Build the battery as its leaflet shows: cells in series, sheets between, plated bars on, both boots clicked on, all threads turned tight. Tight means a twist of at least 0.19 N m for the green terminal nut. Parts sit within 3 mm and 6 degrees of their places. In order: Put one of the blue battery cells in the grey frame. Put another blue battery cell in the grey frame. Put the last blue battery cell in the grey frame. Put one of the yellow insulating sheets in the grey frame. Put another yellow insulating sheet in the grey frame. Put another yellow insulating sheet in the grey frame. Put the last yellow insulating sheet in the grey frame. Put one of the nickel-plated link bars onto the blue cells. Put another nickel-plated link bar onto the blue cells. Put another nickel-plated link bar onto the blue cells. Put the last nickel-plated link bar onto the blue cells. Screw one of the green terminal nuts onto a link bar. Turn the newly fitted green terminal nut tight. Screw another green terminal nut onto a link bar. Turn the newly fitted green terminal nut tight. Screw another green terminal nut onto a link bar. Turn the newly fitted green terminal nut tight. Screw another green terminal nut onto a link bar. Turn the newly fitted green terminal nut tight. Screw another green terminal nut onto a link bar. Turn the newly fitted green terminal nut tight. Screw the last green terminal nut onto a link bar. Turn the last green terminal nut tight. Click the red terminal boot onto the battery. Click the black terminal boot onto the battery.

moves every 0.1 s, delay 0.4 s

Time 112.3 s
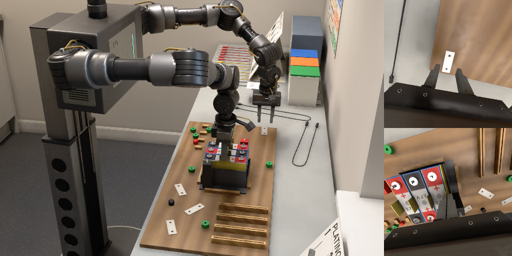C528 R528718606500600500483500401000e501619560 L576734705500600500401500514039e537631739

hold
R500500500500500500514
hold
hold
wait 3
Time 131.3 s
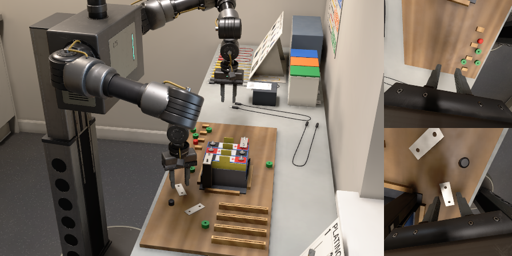C528 R491742599500600500405500469039e495642547 L536706695500600500401500517033e531612749

hold
hold
R500501500500500500461
hold
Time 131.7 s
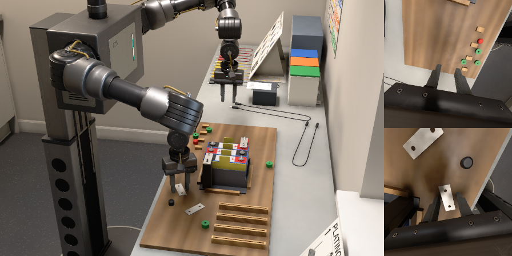C528 R491746599500600500405500469039e495645547 L536706695500600500401500517033e532612749

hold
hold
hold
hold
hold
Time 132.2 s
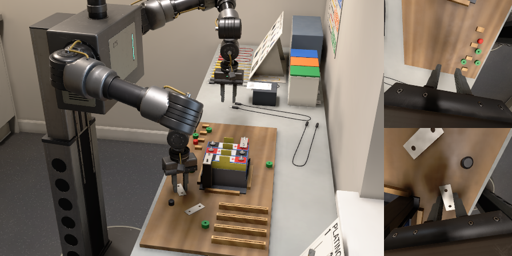C528 R491746599500600500405500469025e495645547 L536706695500600500401500517033e531612749

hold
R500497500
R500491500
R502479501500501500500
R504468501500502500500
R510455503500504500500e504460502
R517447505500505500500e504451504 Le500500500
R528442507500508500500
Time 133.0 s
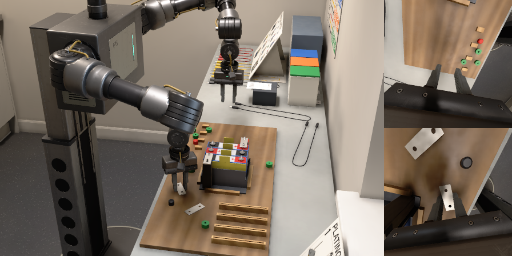C528 R491744599500600500405500469024e495644547 L536706694500600500401500517033e531612749

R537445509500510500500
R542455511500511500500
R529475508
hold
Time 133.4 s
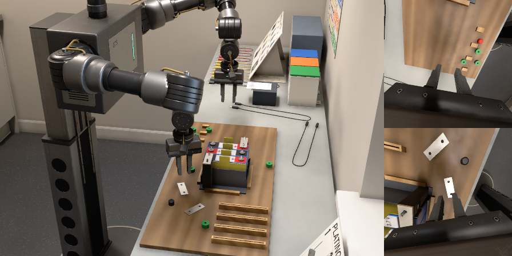C528 R495726601500600500403500474014e496630547 L536706694500600500401500517033e532611749

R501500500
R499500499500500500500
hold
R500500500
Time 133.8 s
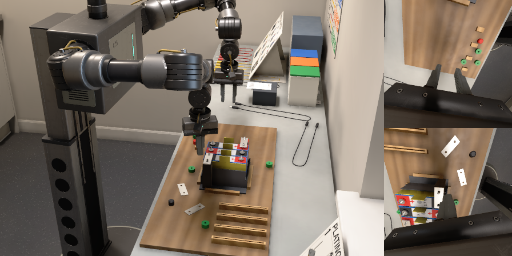C528 R508711604500600500401500485000e497616550 L536706695500600500401500517033e531612749

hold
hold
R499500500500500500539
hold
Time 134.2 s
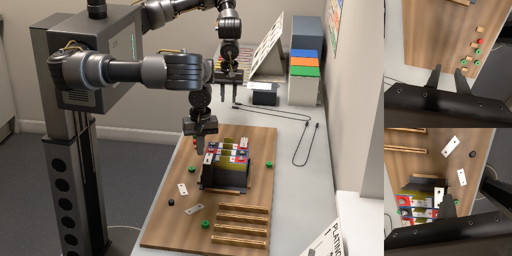C528 R508711604500600500401500485000e497616550 L536706694500600500401500517033e531612749

hold
hold
hold
hold
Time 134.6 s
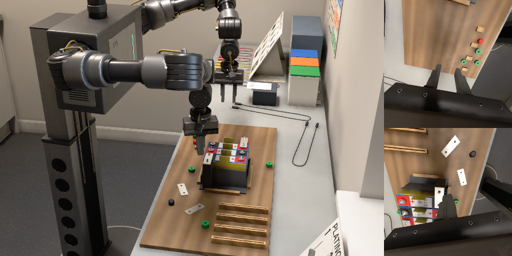C528 R508712604500600500401500485006e497616550 L536706695500600500401500517033e531612749

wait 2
R498497499
R495496498500499500500
R486500496500497500500
R476510494500496500500
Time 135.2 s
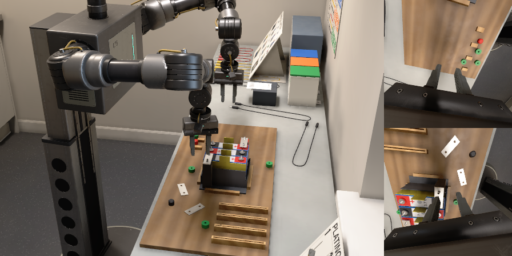C528 R508712604500600500401500485039e497616550 L536706695500600500401500517033e531612749

R469527492500495500500
R468542491500494500500
R475549493500495500500
R485546496
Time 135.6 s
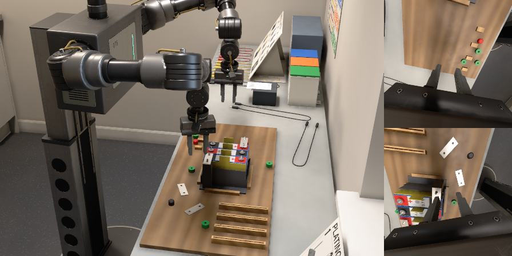C528 R505711603500600500401500483039e496616549 L536706695500600500401500517033e531612749

R493534498500499500500
R497521499e500515500
R499509500
hold
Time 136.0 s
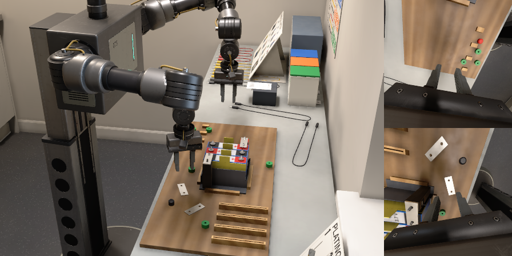C528 R494727600500600500403500477039e496628547 L536706694500600500401500517033e531612749

hold
hold
R500506500
R500513500
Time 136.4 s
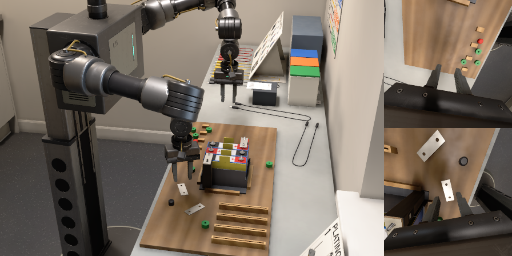C528 R493734600500600500403500476039e496636547 L536706695500600500401500517033e531612749

R499523500
R500526500
R499523500
R500515500
hold
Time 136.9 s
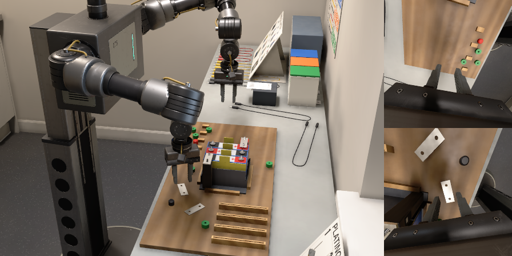C528 R493738600500600500403500476039e496638547 L536706695500600500401500517033e532612749

R500502500
hold
hold
R499500500501500500461
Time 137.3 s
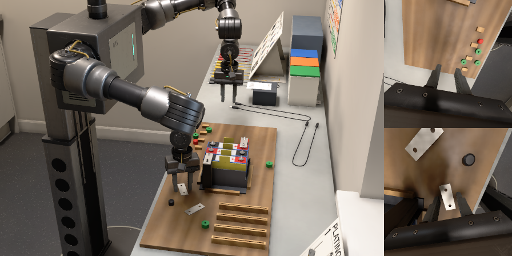C528 R493746600500600500403500476039e495645547 L536706694500600500401500517033e532612749

hold
hold
R501501500
hold
hold
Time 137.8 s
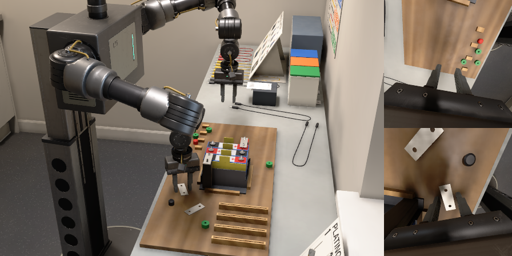C528 R493746600500600500403500476031e495646547 L536706695500600500401500517033e532612749

R500496500
R501490500
R501478500
R502468501500501500500
R506455502500502500500e504460501
R512447503499504500500e504451503 Le500500500
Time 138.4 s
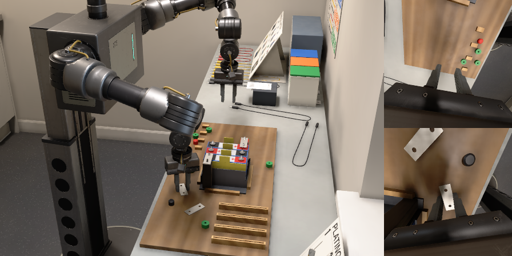C528 R493745600500600501403500476024e495645547 L536706695500600500401500517033e532612749

R522443506499506500500e503449505
R532446509500508500500e501454508
R545454512500510501500
R555464515500511500500
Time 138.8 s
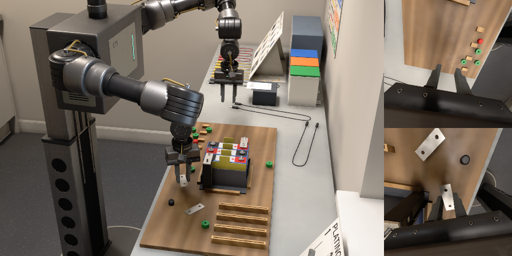C528 R494734600500600501403501477024e496636546 L536706694500600500401500517033e532612749

R562479517500513500500
R565491517500513500500
R564503516500514499500
R556510514500512499500
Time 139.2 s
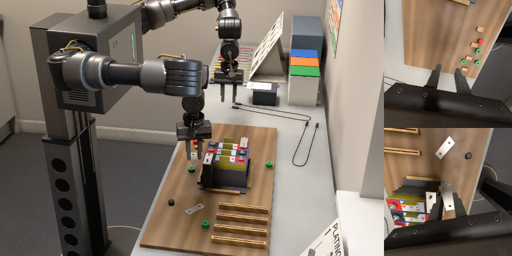C528 R505713603500600500401500487024e497618549 L536706695500600500401500517033e531612749

R544514511500510499500
R532514508500508499500
R519511504500505498500
R509508502
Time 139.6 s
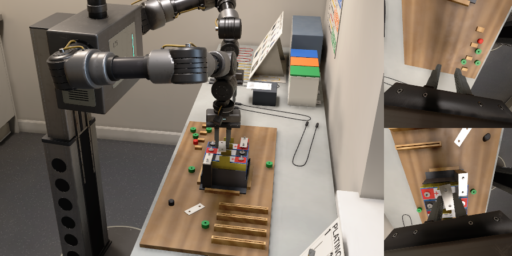C528 R529708610499600500400499504024e501616561 L536706695500600500401500517033e532612749

R502505500500501499500
hold
hold
R500500500
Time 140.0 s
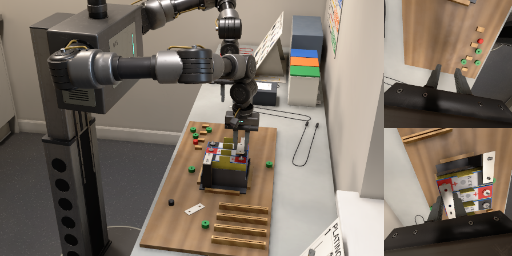C528 R543713614500600501401500516024e504621572 L536706695500600500401500517033e532612749

hold
hold
hold
R500501499
R500502499
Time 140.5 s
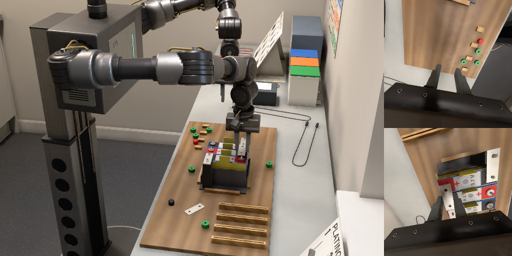C528 R544714614501600501401501517024e504622572 L536706695500600500401500517033e532612749

R500504499e500498502
R500505500e500499502
R500505500e500502502
R499505500
R500505500
R500506500
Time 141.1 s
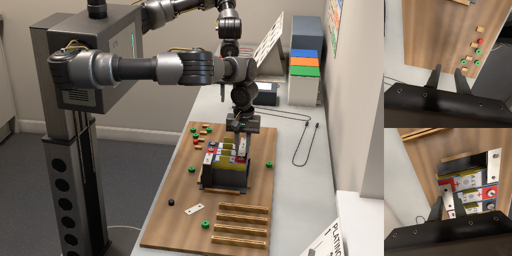C528 R544715614501600501401501517024e504623573 L536706695500600500401500517033e531612749

R500507500
R500506500
hold
R500501500
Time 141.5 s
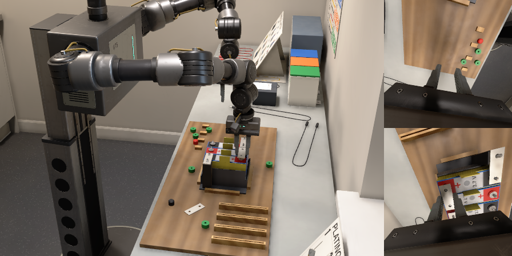C528 R544717614501600501401501517024e504623573 L536706695500600500401500517033e531612749

hold
hold
R500501500500500500510
R500501500500500500509
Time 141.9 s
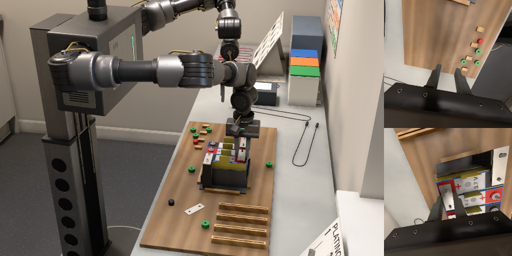C528 R544719614501600501401501517024e504625573 L536706695500600500401500517033e531612749

hold
hold
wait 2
R499495499
R498490498500501501506
